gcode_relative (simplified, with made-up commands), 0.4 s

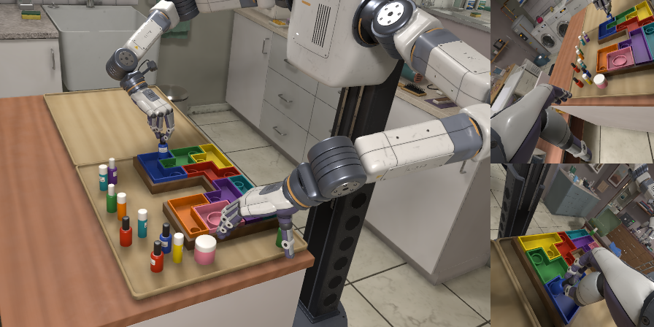R 453 -175 105, -10 11 -99, -53 84 15, 8, tips 15 34 124, 23 57 126, 6 57 125, -10 43 56, -22 42 51. L 479 420 198, 0 0 -100, -57 82 0, 96, tips 15 12 123, 21 -106 124, 4 -106 125, -13 -107 122, -28 -104 102. Base. Camera 854 953 715, -45 -74 -49, -88 46 12

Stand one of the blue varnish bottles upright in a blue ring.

T1 G91 G1 X0.2 Y-1.0 Z-6.4 A-0.2 B0.1 C-0.1 S0.0
